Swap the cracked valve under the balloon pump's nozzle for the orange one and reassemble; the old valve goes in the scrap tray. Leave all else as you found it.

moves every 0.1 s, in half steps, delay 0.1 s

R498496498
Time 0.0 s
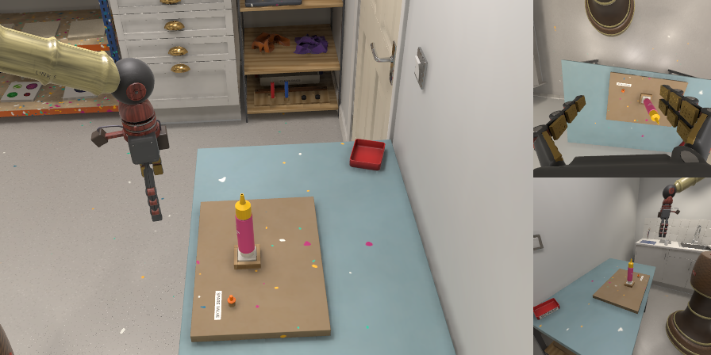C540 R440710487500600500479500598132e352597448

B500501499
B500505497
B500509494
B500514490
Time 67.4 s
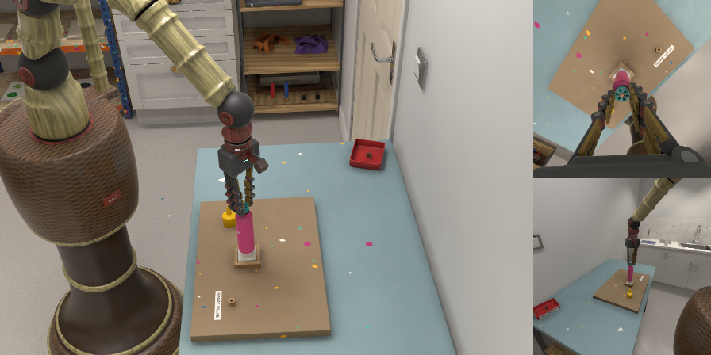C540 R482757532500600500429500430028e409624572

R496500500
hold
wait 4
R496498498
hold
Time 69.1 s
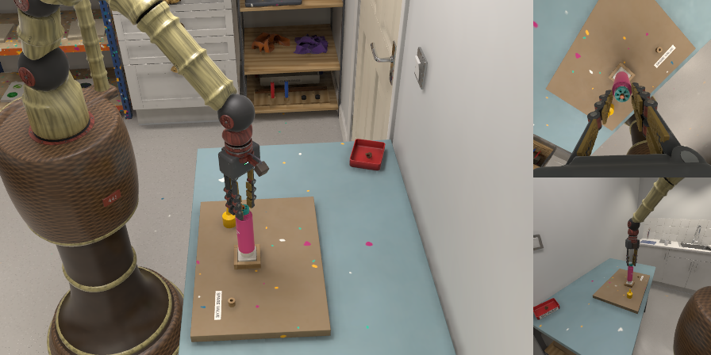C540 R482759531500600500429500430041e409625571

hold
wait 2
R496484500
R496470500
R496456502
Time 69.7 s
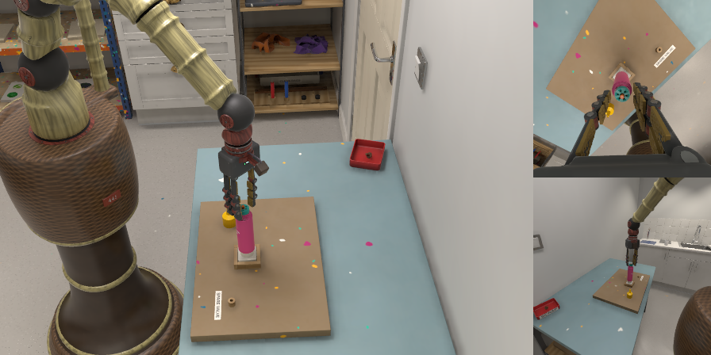C540 R482758531500600500429500430044e409624572

R494454510
R485462532500496500500
R473476559500492500510
R462486585500488500500
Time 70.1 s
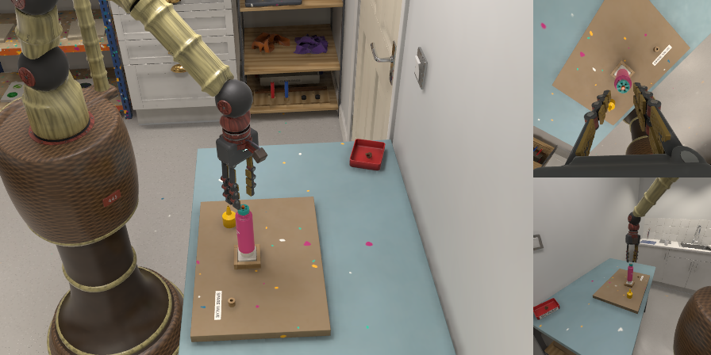C540 R481750534500600500429500429044e405619575

R458492599500484500500
R460500593502484500500
R466512577502486500500
R473526561502490500500
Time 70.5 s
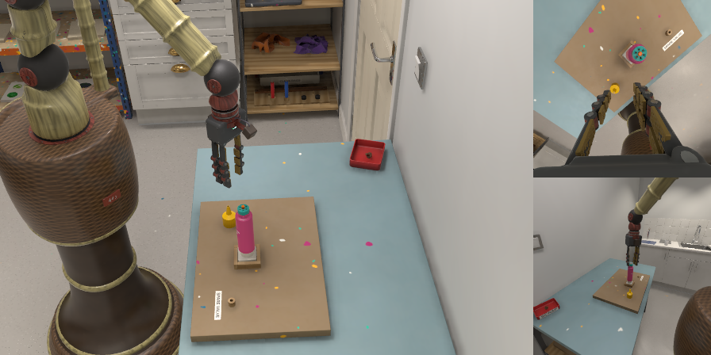C540 R472749555500600499438500422049e397613586

R477540550502492502500
R483552538502494500500
R485566526502494500500
R490584516
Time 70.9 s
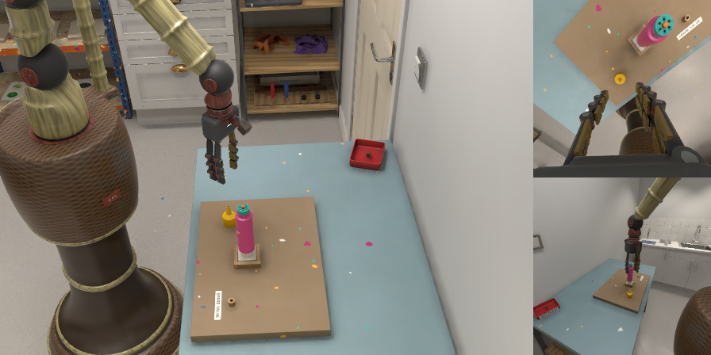C540 R469757564500600500442500419054e398614588

R496592506
R496590502
R496578500
R496554500
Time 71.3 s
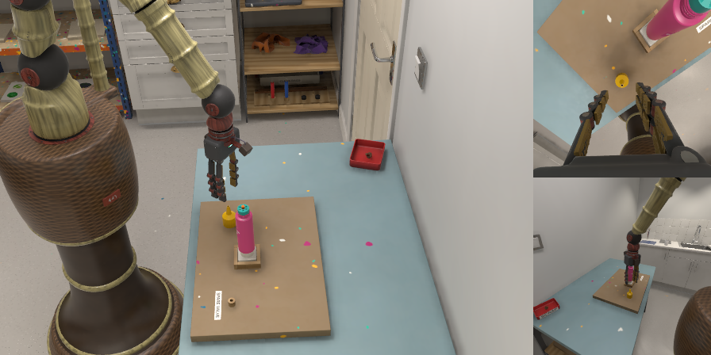C540 R468778566499600500443500418054e410626585

R496530500
R496510500
hold
R498496498
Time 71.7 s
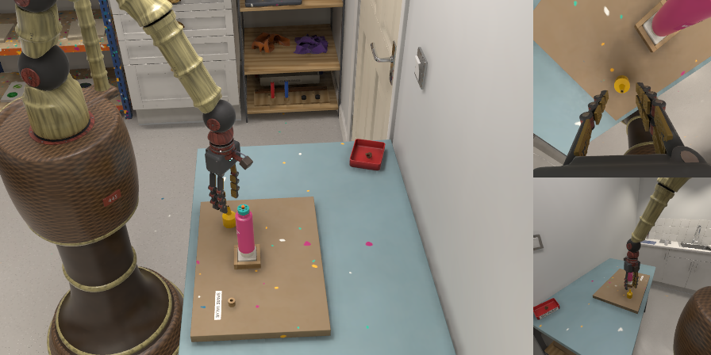C540 R468785566499600500443500418054e412629584

hold
hold
hold
R498496500
hold
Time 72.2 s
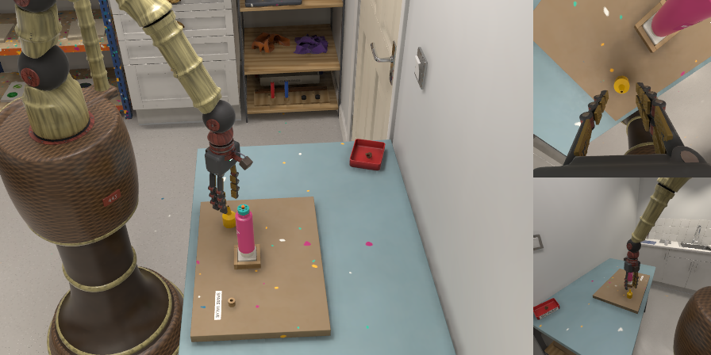C540 R468785566500600500443500418054e412629584

hold
R498510500
R498528500
R498552502
R498566502
R496562502
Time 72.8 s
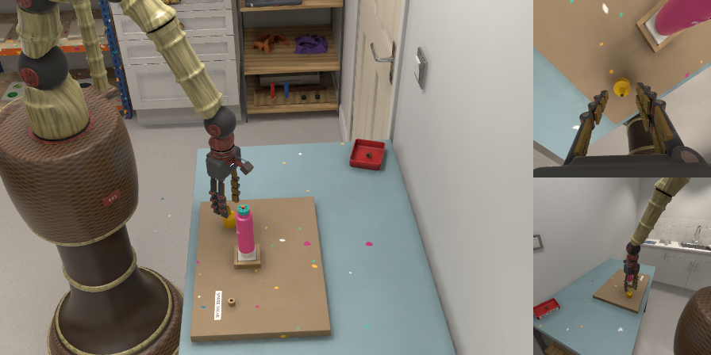C540 R468791566500600500443500418054e415633583

R496546500500500498474
R498528500
R496516500
hold
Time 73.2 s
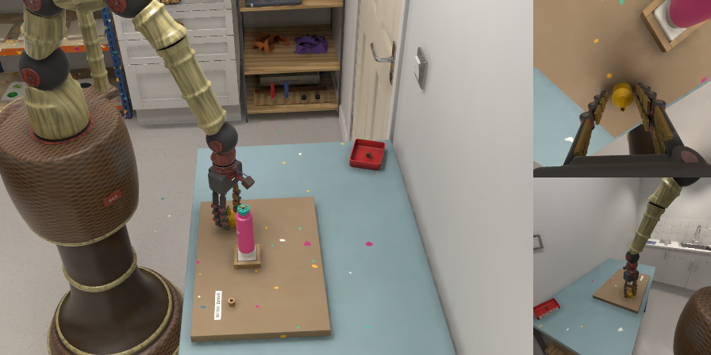C540 R468802566500600501443500418054e420640581

R496500500
Re488520508
Re488520508
hold
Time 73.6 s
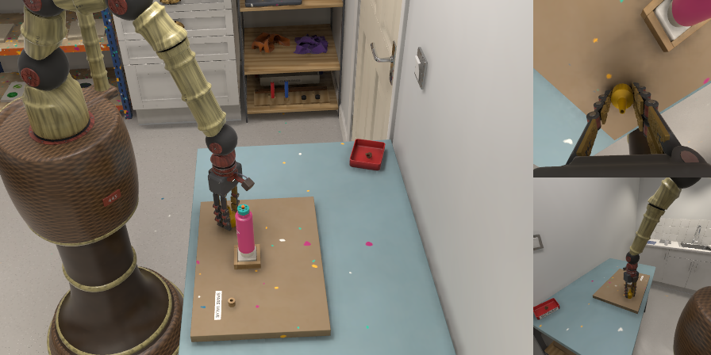C540 R468803566500600500443500418039e419642582

hold
hold
hold
R498482500
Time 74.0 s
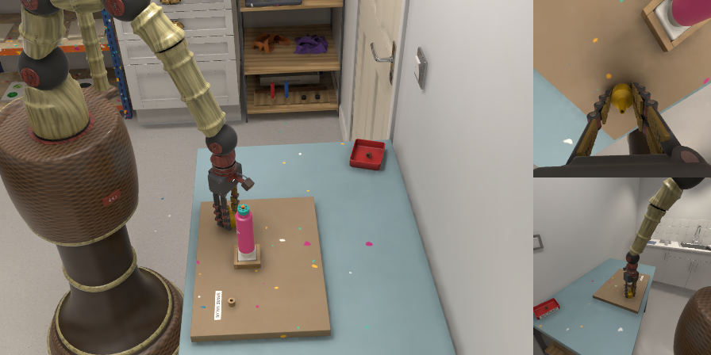C540 R468803566500600500443500418038e419642582

R498460500
R498424498
R496396500
R498374500
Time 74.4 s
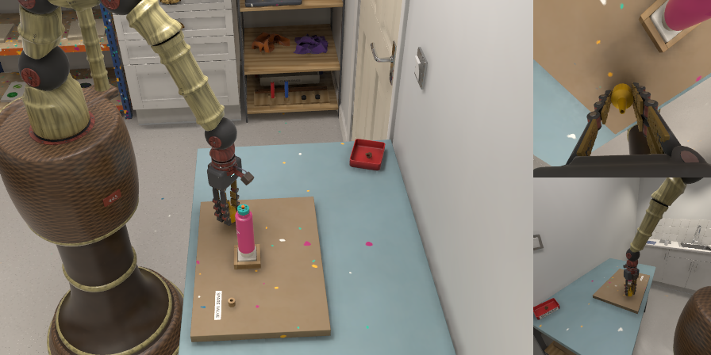C540 R468796566500600500443500418038e415637583

R498368500500498502500e444432521
R500376498e446444519
R500388496
R502404488
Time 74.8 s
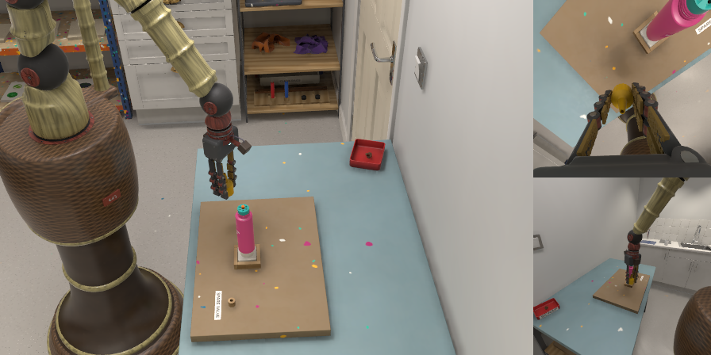C540 R468767566501600500444500417038e399619588

R508418478
R513436464500504502500
R517448452500506500500
R521464440500508500500
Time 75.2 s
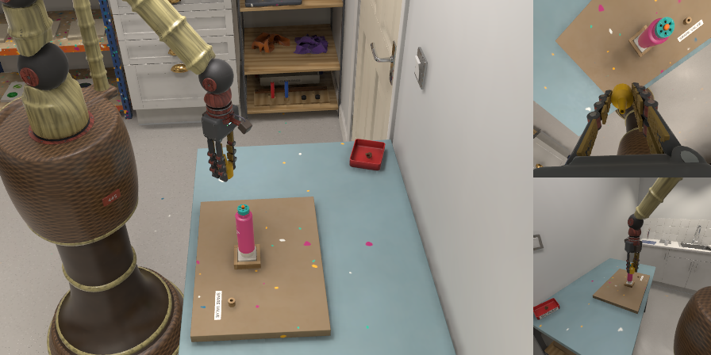C540 R470753562500600500443500418038e395615588

R523478428500510500500
R530490413500512500500
R534498405498512500500
R532504413498510500500
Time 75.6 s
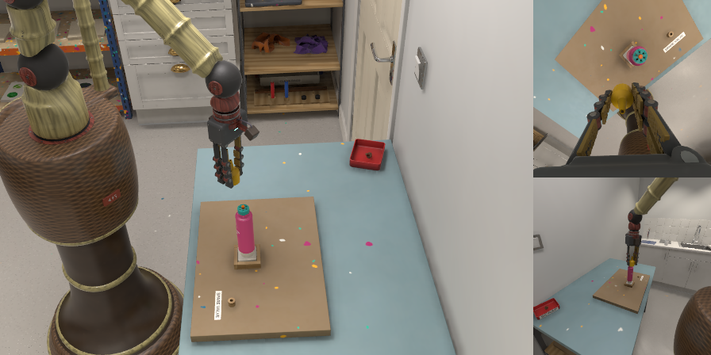C540 R477748545499600501437500423038e401618579

R525510430498508498500
R513514458
R502514482
R498506496
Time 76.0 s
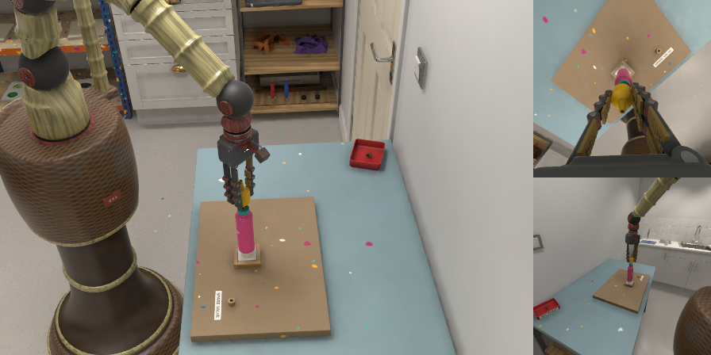C540 R482751532500600501433500426038e406622574

R498500500
hold
hold
R498504498
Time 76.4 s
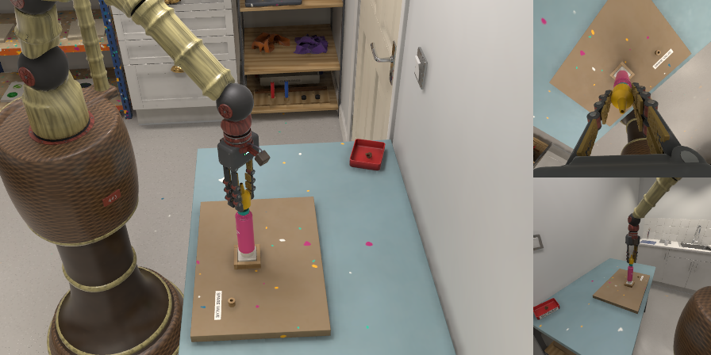C540 R482752532500600500433500426038e406623573

R496508498
R496514498
R496514500
R496516502
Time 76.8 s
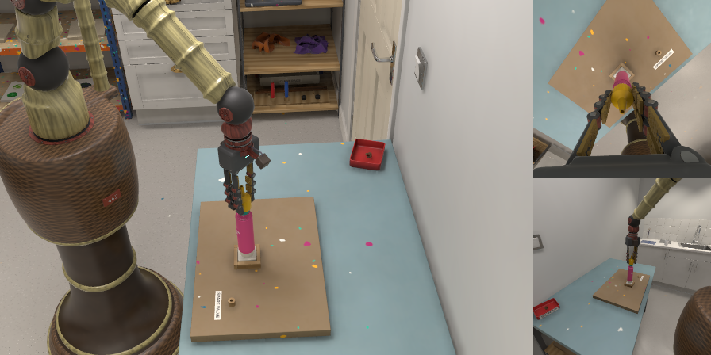C540 R482754531500600500433500426038e407624573

R496514500
R498512500
R498510500
hold
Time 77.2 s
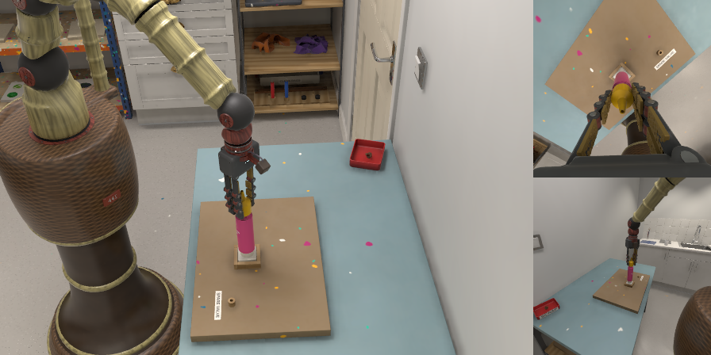C540 R482758531500600500433500426038e408625572

R496504500
hold
hold
R496504500500546500500
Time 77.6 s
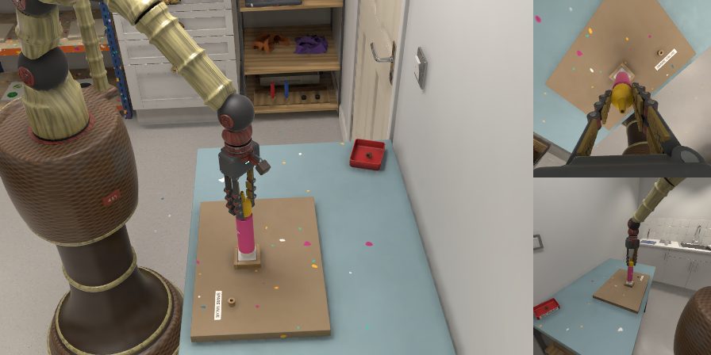C540 R482759531500600500433500426038e409626572

R496504500500594500500
R496504500498616500500
R496504500498616500500
R496504502500616500500
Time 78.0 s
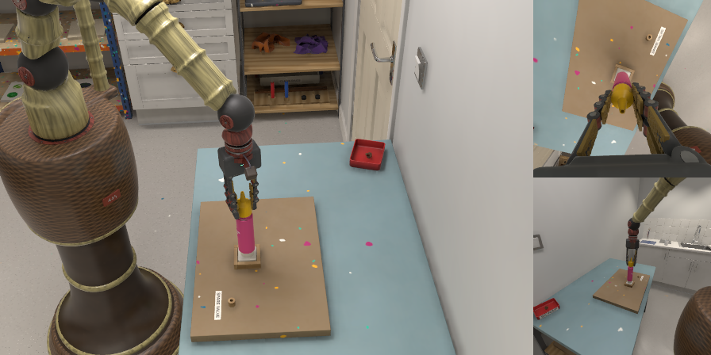C540 R482759531500600500405500469038e409626572

R496504500500616500500
R496504500500616500500
R496504502500618500500
R496504502500618500500
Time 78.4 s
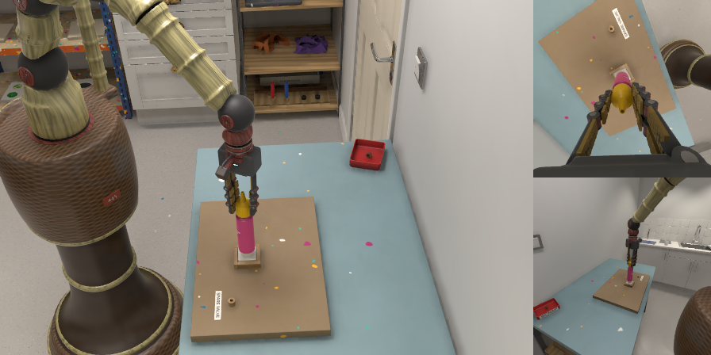C540 R482759531500600500419500558038e409626571

R496504502500616500500
R496504500500616500500
R496504500500618500500
R496504502500618500500
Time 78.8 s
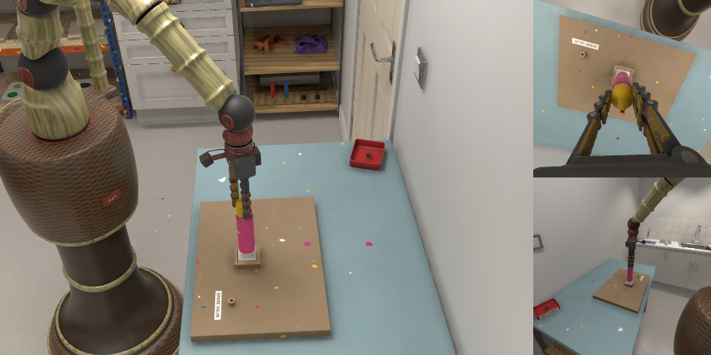C540 R482759531500600500488500599038e409626571

R496504502500616500500
R496504502500616498500
R496504500500618498500
R496504500500618498500
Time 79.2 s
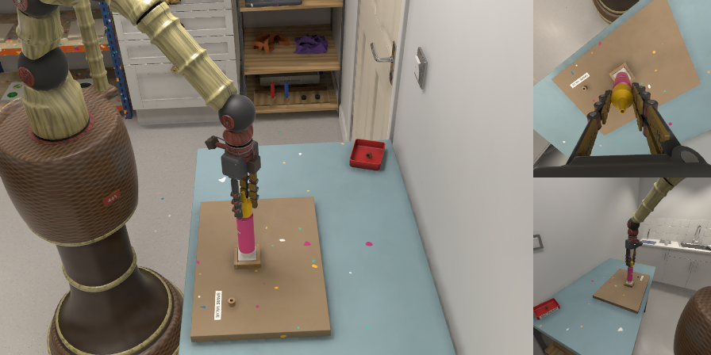C540 R482759531500600500557500582038e409625571

R496504500500616500500
R496504500500616500500
R496504502500618498500
R494504502498618498500
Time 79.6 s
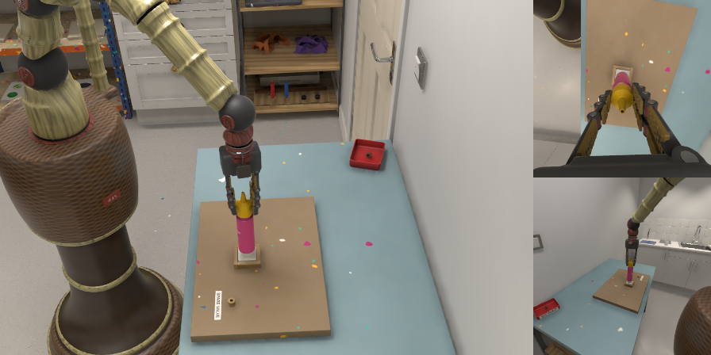C540 R483759531499600500599501512038e410625571

R496504502498616498500
R496504500500616498500
R496504500500616500500
R496504500500618500500
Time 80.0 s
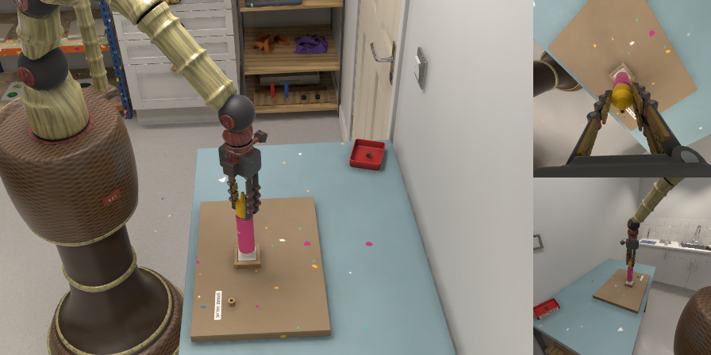C540 R482759531500600500576500435038e410625571

R496504500498618500500
R496504500498616498500
R496504500498608500510
R496504500500572500509
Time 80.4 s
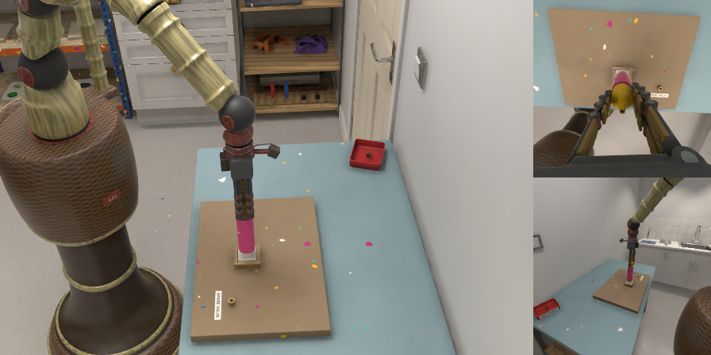C540 R482759531500600500503500400038e410625571

hold
Re496518504
hold
hold
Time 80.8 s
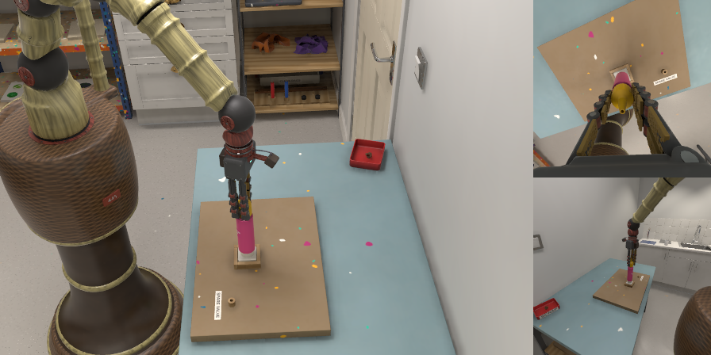C540 R482760531500600500472500404040e410626571

hold
hold
hold
R496496500
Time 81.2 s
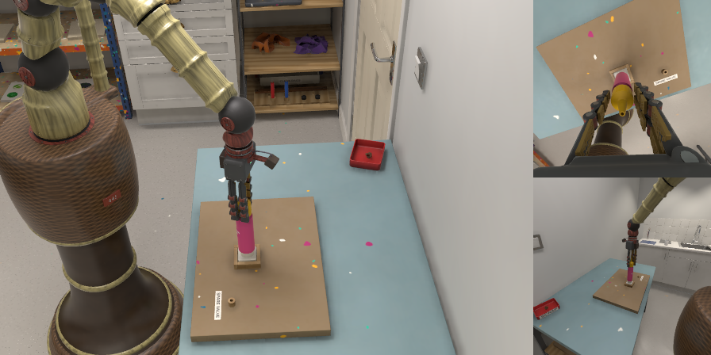C540 R482760531500600500472500404047e409626571

hold
hold
R496496500500454500500
R496496500500410500500
R498496500500388498500
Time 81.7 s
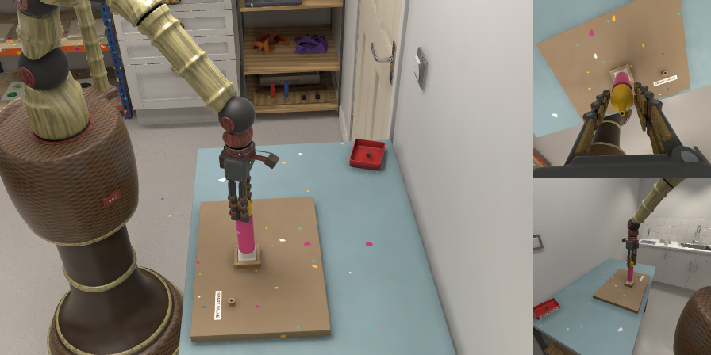C540 R482760531500600500483500401047e409626571

R498496500500386500500
R496496500500386500500
R496496500502386500500
R496496500502386500500
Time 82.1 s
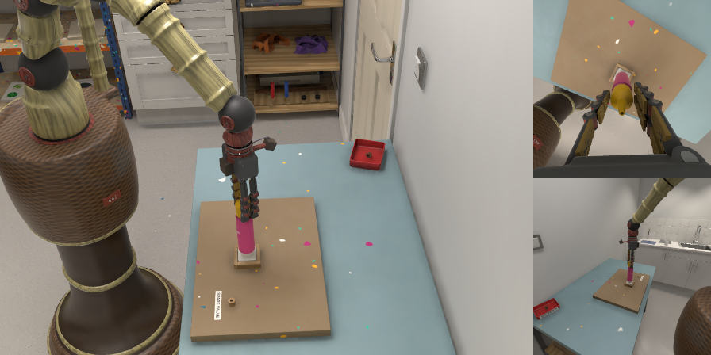C540 R482760531500600500560500420047e409626572

R498496500500386500500
R496496500500386500500
R496496500500386500500
R496496500502386500500
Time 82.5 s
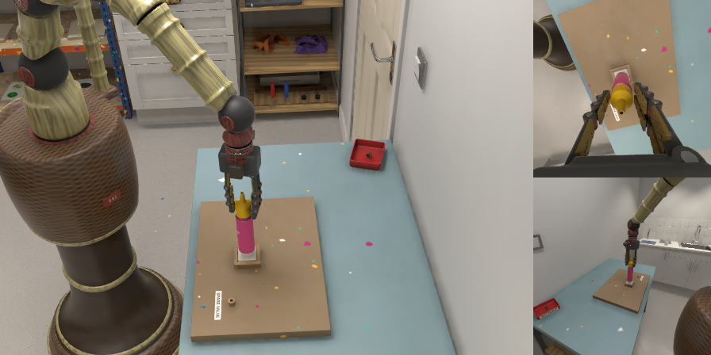C540 R482760531500600500599500490047e409625571

R498496500502386500500
R498496498500386500500
R498496500500386500500
R496496500500386500500
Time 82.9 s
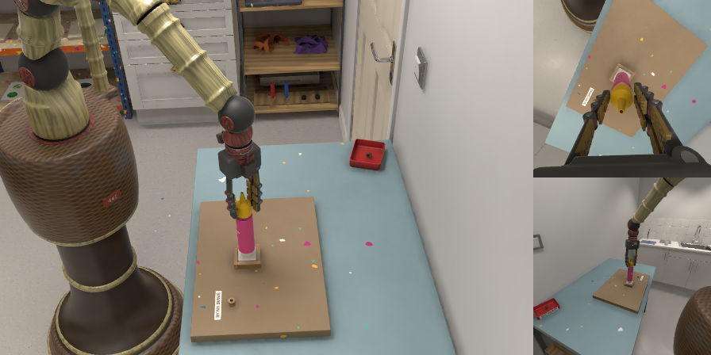C540 R482760531500600500575500566047e410625571

R496496500502386500500
R496496500502386500500
R498496500500386500500
R498496500500386498500
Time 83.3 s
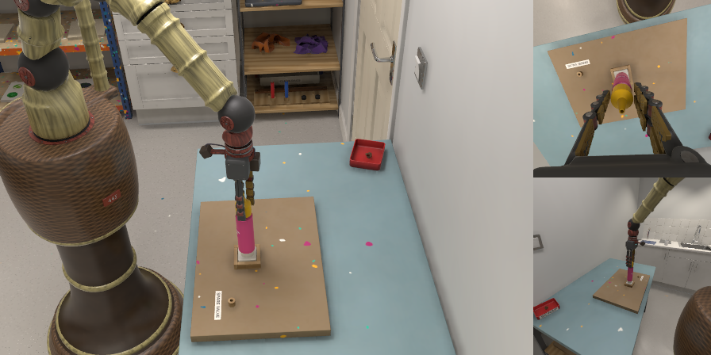C540 R482760531500600500502500600047e410625571

R498496500500386498500
R496496500500386500500
R496496500500386500500
R498496500500386500500
